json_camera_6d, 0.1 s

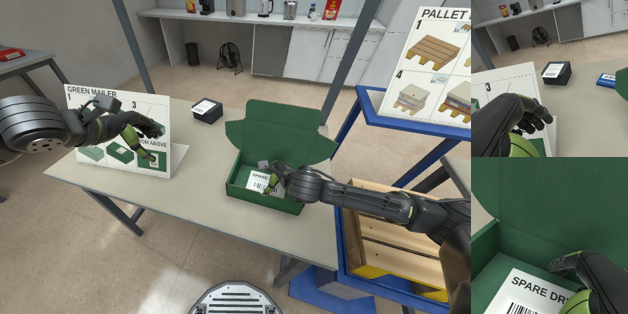R 115 83 616, -33 51 79, 33 -73 61, 96, tips 15 -12 123, 24 105 124, 6 105 125, -10 41 60, -22 40 55. L -214 -33 460, 37 52 77, 11 80 -59, 70, tips 15 -4 124, 21 -89 125, 3 -89 126, -12 -90 121, -27 -88 109. Base. Head 1 47. Camera 549, 0 -68 -73
{"right": {"position": [0.115, 0.083, 0.616], "rotation": [-0.885, -0.459, -0.076, 0.325, -0.727, 0.605], "gripper": 0.096, "thumb": [0.015, -0.012, 0.123], "index": [0.024, 0.105, 0.124], "middle": [0.006, 0.105, 0.125], "ring": [-0.010, 0.041, 0.060], "little": [-0.022, 0.040, 0.055]}, "left": {"position": [-0.214, -0.033, 0.460], "rotation": [0.920, -0.310, -0.239, 0.114, 0.797, -0.593], "gripper": 0.070, "thumb": [0.015, -0.004, 0.124], "index": [0.021, -0.089, 0.125], "middle": [0.003, -0.089, 0.126], "ring": [-0.012, -0.090, 0.121], "little": [-0.027, -0.088, 0.109]}, "base": [0.000, 0.000, 0.000], "head": [0.011, 0.816]}

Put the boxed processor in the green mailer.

{"right": {"position": [0.118, 0.057, 0.583], "rotation": [-0.886, -0.458, -0.075, 0.325, -0.727, 0.605], "gripper": 0.096, "thumb": [0.015, -0.012, 0.123], "index": [0.024, 0.105, 0.124], "middle": [0.006, 0.106, 0.125], "ring": [-0.010, 0.042, 0.064], "little": [-0.021, 0.039, 0.059]}, "left": {"position": [-0.215, -0.033, 0.460], "rotation": [0.920, -0.310, -0.240, 0.114, 0.797, -0.593], "gripper": 0.070, "thumb": [0.015, -0.004, 0.124], "index": [0.021, -0.088, 0.126], "middle": [0.004, -0.088, 0.126], "ring": [-0.012, -0.090, 0.121], "little": [-0.028, -0.092, 0.108]}, "base": [0.000, 0.000, 0.000], "head": [0.011, 0.816]}
